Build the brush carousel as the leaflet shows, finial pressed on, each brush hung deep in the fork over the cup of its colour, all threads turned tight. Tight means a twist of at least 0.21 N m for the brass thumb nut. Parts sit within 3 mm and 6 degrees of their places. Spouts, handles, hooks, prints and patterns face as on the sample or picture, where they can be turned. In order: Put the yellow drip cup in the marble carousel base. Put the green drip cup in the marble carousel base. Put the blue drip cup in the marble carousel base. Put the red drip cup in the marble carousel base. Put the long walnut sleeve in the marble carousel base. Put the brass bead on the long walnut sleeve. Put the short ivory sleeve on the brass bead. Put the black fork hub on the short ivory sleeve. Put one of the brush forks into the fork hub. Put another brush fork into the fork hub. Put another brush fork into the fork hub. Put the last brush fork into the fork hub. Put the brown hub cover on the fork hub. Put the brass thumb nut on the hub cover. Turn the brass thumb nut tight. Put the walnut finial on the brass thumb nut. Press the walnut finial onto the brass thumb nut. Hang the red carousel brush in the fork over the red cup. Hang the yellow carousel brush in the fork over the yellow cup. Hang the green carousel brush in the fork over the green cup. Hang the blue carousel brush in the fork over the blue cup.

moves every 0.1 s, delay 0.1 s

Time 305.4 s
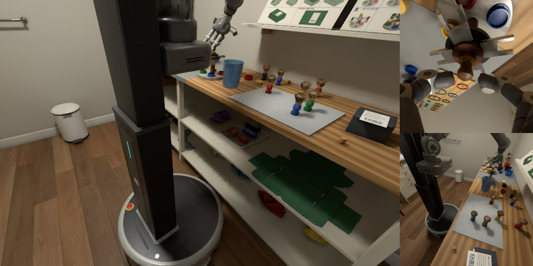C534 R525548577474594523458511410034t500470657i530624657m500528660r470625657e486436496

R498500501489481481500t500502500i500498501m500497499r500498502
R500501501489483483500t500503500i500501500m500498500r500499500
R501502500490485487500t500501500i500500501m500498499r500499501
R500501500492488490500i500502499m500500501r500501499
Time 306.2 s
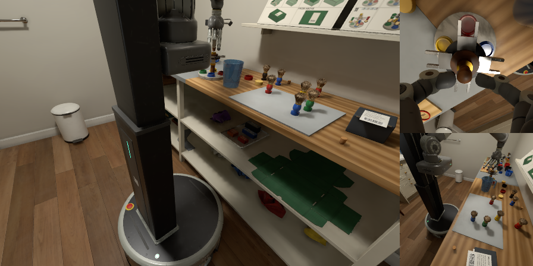C534 R526549577499600500491500400028t500472658i530623658m500524660r470621660e475443501

Rt500501500i500502499r500505496
Rr500505496
R500499500t500504500m500496500r500502498
Rt500505500m500495500
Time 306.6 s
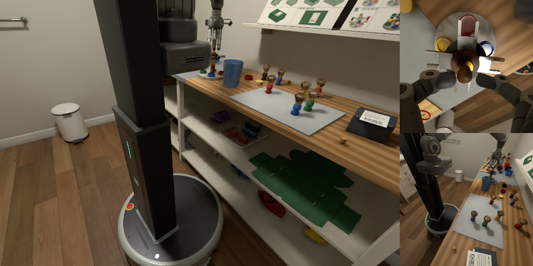C534 R525549577499600500491500400027t500473658i530625656m500524660r470624657e475443501

Rm500495500
Rt500504500m500495500r500502498
Rt500498500m500495500
Rm500495500
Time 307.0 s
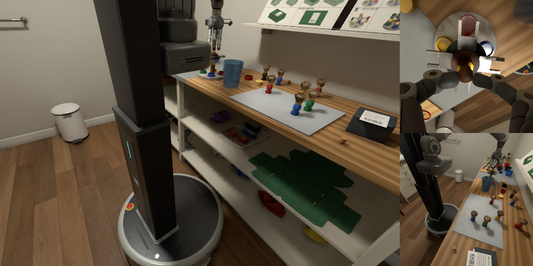C534 R525549577499600500491500400017t500477658i530625657m500518660r470622660e475443501

Rt500502499m500496498
Ri500497502r500501499
Rt500505499i500496503m500496498r500499500
Ri500496504m500495498r500499501
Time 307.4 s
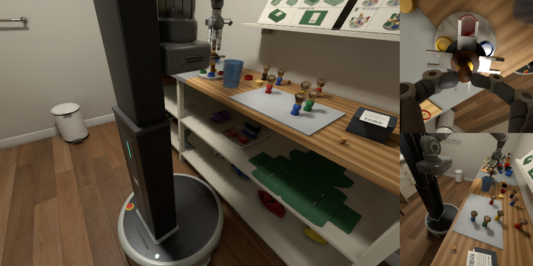C534 R525549577499600500491500400017t500477658i530622659m500517660r470620661e475443501

Rt500505498i500494505m500494497r500499500
Rt500505498i500493506m500492497r500501499
Rt500506497i500495504m500492496r500499500
Ri500496502m500491496r500495504
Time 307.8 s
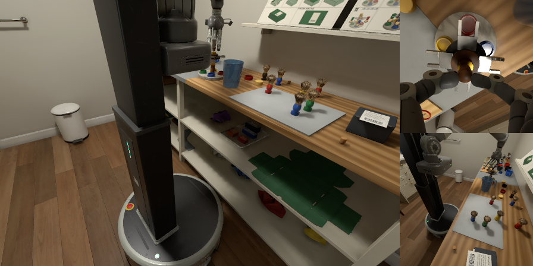C534 R525549577499600500491500400016t500477658i530616665m500517660r470618662e475443501

Rt500507497i500499501m500490495r500494504
R501502500i500498501m500489495
R501504500t500508496i500498502r500497502
R500506499i500499500m500488494
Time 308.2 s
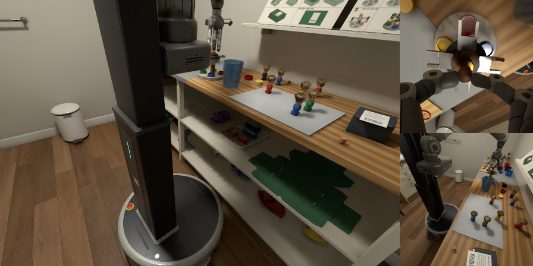C534 R525549577499600500491500400016t500477658i530613666m500517660r470612666e475443501

R500509499t500509496i500499501m500487494r500498501
R500512500
R500513500t500510496i500498501m500486494r500498501
R500515499t500510496i500500499m500485493r500499501
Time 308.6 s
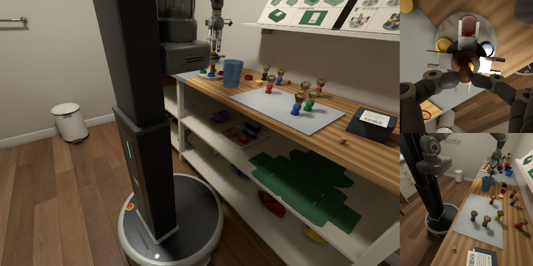C534 R525549577499600501491501400017t500477657i530612667m500518659r470610668e475443501

Ri500500499m500484493r500498501
R500514499499500500500t500511496i500497502m500483493r500498502
R500511499
R500507499t500512496i500495503m500482493r500498501
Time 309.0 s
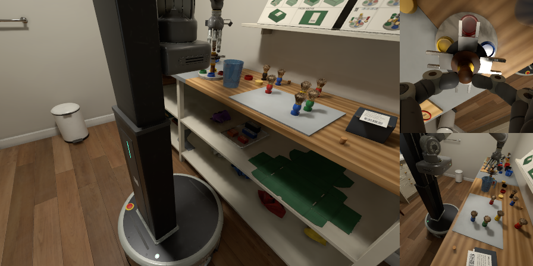C534 R525549577500600501491501400017t500477657i530609668m500518658r470609669e475443501

R500503499t500512495m500481492r500497501
R500500499
R500499500t500513494i500498501m500480490r500498501
R500498500
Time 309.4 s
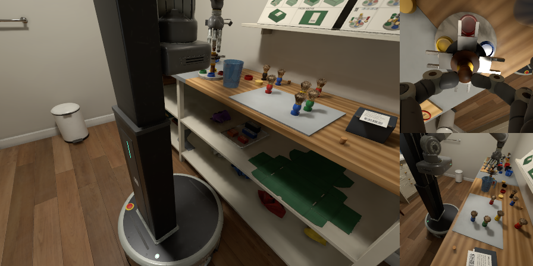C534 R525549577499600500491500400016t500477658i530606670m500517660r470605670e475443501

Rt500515493i500498502m500479488r500498502
Rt500516492i500498502m500478487
Rt500516491i500497502m500477486r500498501
Rm500476485r500497501
Rt500512493i500499500m500479488
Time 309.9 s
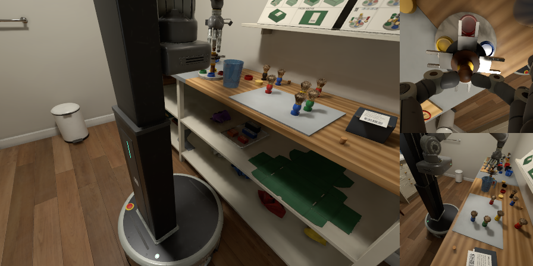C534 R525549577499600500491500400016t500478659i530602673m500517660r470601673e475443501

Rt500505502i500504498m500485497r500503499
Rt500485517i500511493m500513516r500511494
Rt500454522i500516489m500552522r500518488
Rt500432513i500516489m500570515r500516489
Ri500513490m500554502r500513490
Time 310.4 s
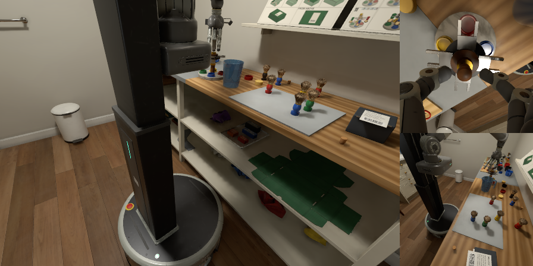C534 R525549577499600500491500400097t500440681i530617663m500560684r470618663e475443501

Rr500507494
Rt500487496m500512497
Rm500507498
R500499500t500502499m500499499
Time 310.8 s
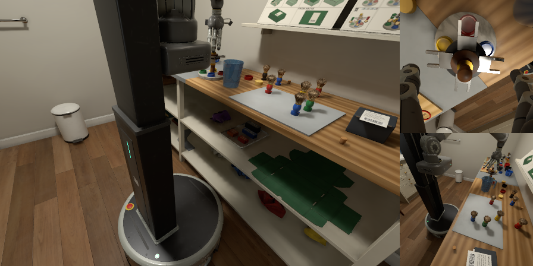C534 R525549577499600500491500400152t500408677i530624657m500589679r470622660e475443501

R500496499t500511499m500489499
R501493499
R501487500500499500500t500510499m500490499
R501481499t500508499m500489499
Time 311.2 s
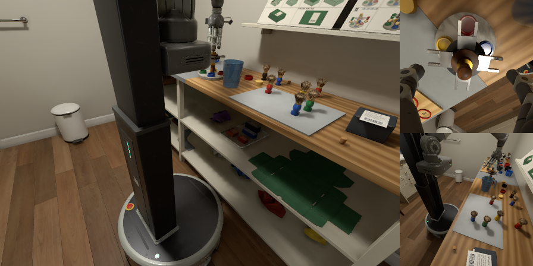C534 R526545577499600500491500400134t500419676i530624657m500577678r470621660e475441500

R504477496499497500500t500508500m500488500
R507476492498494499500t500507500m500488500
R512482488498490499500t500507500m500487500
R515489485497487499500t500507499m500488500
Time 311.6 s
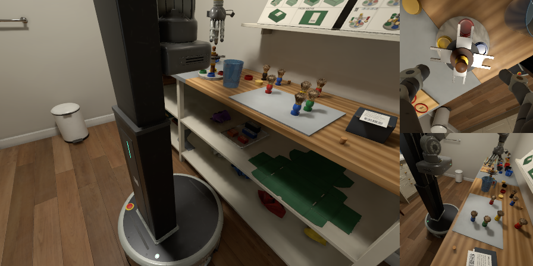C534 R529536574501600498501498400110t500428676i530624657m500562678r470621660e476437496

R519497480496484499500t500508499m500488500
R523502477495481500500t500508499m500487500
R526504474495478500500t500509500m500488500
R528505472494476500500t500510500m500488500
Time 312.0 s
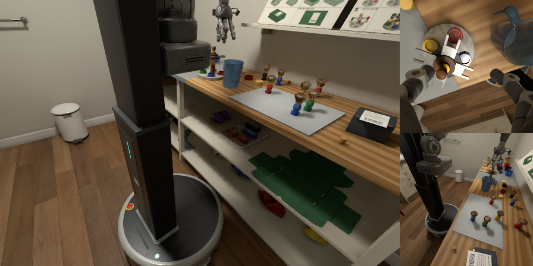C534 R539536564503600492529492405086t500437675i530624657m500547678r470621660e482434494

R528504471494476500500t500510500m500495500
R528505472493476500500t500510500m500495500
R529505472493477501500t500510500m500496500
R528505472493477502500t500512500
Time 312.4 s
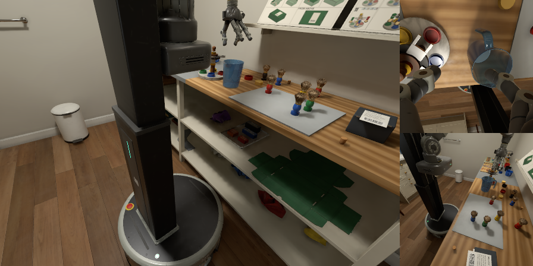C534 R552538552507598484562483423068t500448676i530624657m500539678r470621660e489432492

R528505471493477502500t500512500m500498500
R528505471493476502500t500503500i500499500m500493499r500503497
R528505472493476503500t500510498i500495504m500480495r500500499
R528505472492477503500t500502500i500501499m500498500r500503497
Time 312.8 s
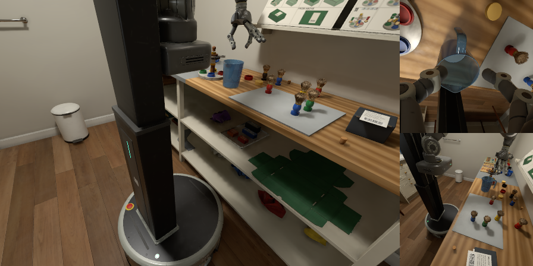C534 R564540539510597477586480453050t500457675i530622659m500531677r470620661e496431490

R529505472492477503500t500503500m500507501r500503497
R528505472492477504500t500500501r500503497
R529505471492478505500m500506501r500503497
R528506471492478505500r500503497
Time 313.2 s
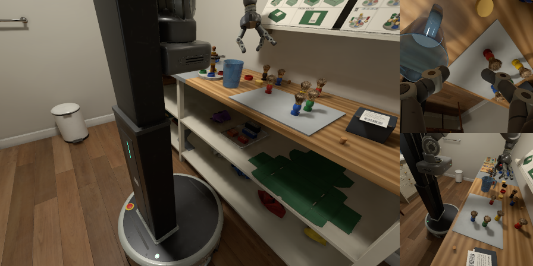C534 R577542527514594470598482488053t500460676i530624657m500537678r470617663e504431488

R528506471491478505500r500504497
R528506472491478506500
R526509474492479506500
R524514477493482505500r500505496
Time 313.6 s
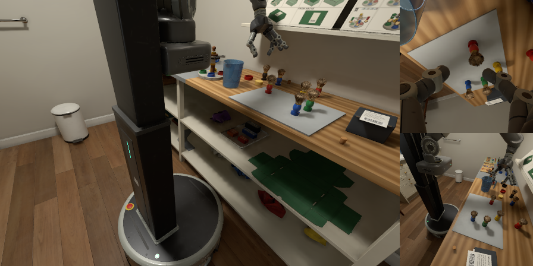C534 R590546514517591463597492524054t500460676i530624657m500537678r470620661e511433487

R518521481494486504500r500505496
R514528486495489503500r500504496
R510532491497493502500
R506533495498496501500r500503497
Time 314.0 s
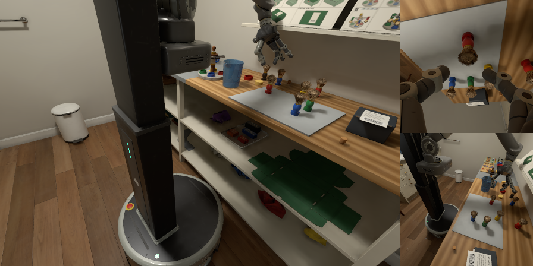C534 R597557508519589459591499540054t500460676i530624657m500537678r470622660e518439489

R502528497499498500500
R500522499
R500515499
R500509499
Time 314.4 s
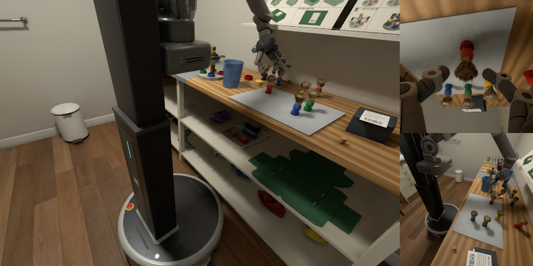C534 R597568507519589458591500542054t500460676i530624657m500537678r470622659e520445492

R500504500
hold
hold
hold
R501504498
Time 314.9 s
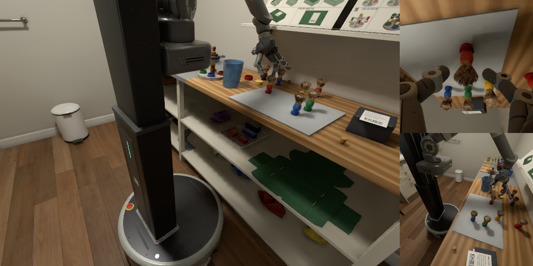C534 R597569507520589458591500542054t500460676i530624657m500537678r470623659e520445493

R502509496
R504518492
R506524489501499501500t500504500m500496500r500502498
R506526488t500505500m500495500
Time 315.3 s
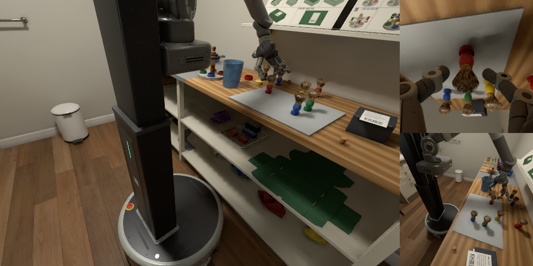C534 R599576504519589459591500542052t500461676i530625657m500537678r470622659e523449493

R505523489t500505500m500495500
R503517492t500505500m500496500
R502510495t500503499i500499501m500496499r500502498
R501505497t500502500i500501500m500499500r500503497
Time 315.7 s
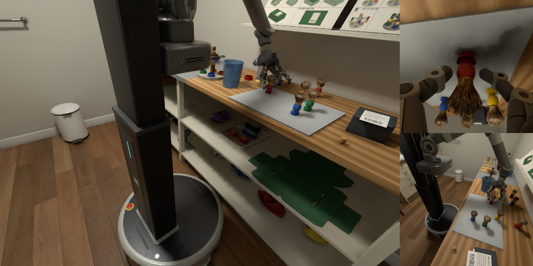C534 R601584500519589459590500543041t500466676i530624657m500531678r470621660e526453494

Rt500502500i500499501m500497500r500503497
Rt500499500i500499500m500501500
Rt500503499i500499501m500496499r500503497
Rt500503500i500503497m500497500r500504496
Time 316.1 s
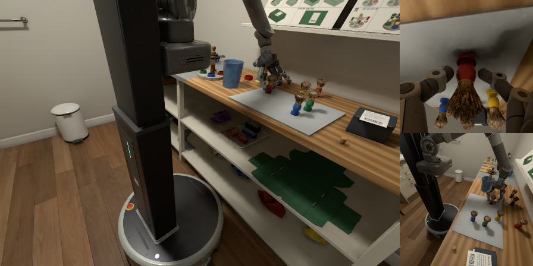C534 R601584500519589459590500543039t500467676i530621660m500530678r470620661e527453494

Rt500504501i500504496m500496501
Rt500503501m500497501
Rt500504500m500496500
Rt500505500m500495500
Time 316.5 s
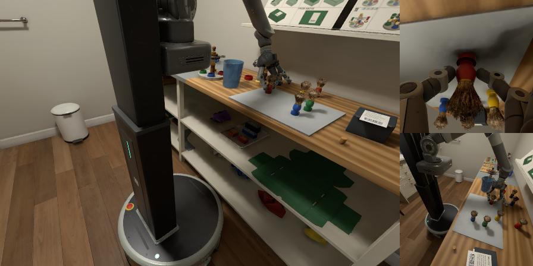C534 R601584500519589459590500543030t500471676i530620661m500525678r470620661e527453494

Rt500501500m500499500
Rt500503499i500503497m500495498r500504496
Rt500506498i500500499m500491497r500501499
Rt500508497i500496503m500488496r500496503
Ri500494505r500494505
Rt500508498i500495504m500488496r500494505
